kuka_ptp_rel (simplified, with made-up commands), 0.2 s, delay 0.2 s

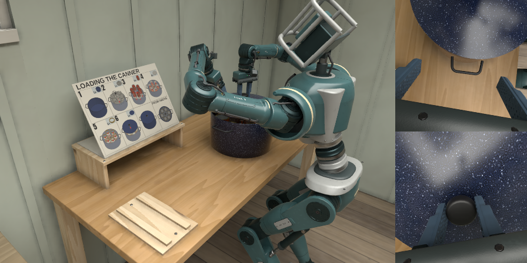R joints 105 26 -84 108 -73 98 104, 377 -55 255, -1 0 -100, 35 94 -1, 39. L joints 118 54 -96 108 128 -80 -40, 405 146 315, -2 -46 -89, -100 7 -1, 110. Torso joints 307. Base. Camera -333 1158 765, 56 -69 -45, -77 -64 1

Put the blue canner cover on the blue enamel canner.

R: PTP_REL {A1 -0.83, A2 0.12, A3 -0.57, A4 0.92, A5 -0.91, A6 -0.84, A7 0.52}
R: GRIP(26.1)
